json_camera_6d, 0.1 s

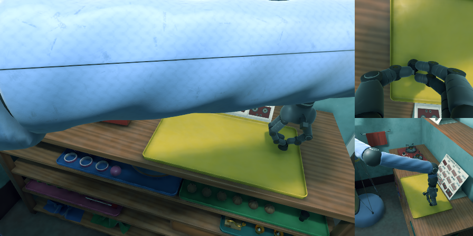R 403 90 898, -5 78 62, -97 -18 14, 5, tips 0 -15 159, 15 12 160, -15 12 160. Base. Camera 677, 5 -79 -61
{"arm": {"position": [0.403, 0.090, 0.898], "rotation": [-0.221, 0.601, -0.768, -0.974, -0.175, 0.143], "gripper": 0.005, "thumb": [0.000, -0.015, 0.159], "index": [0.015, 0.012, 0.160], "middle": [-0.015, 0.012, 0.160]}, "base": [0.000, 0.000, 0.000]}

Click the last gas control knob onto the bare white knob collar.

{"arm": {"position": [0.347, 0.072, 0.904], "rotation": [-0.220, 0.595, -0.773, -0.974, -0.180, 0.139], "gripper": 0.000, "thumb": [0.000, -0.005, 0.152], "index": [0.015, 0.005, 0.156], "middle": [-0.015, 0.005, 0.156]}, "base": [0.000, 0.000, -0.001]}
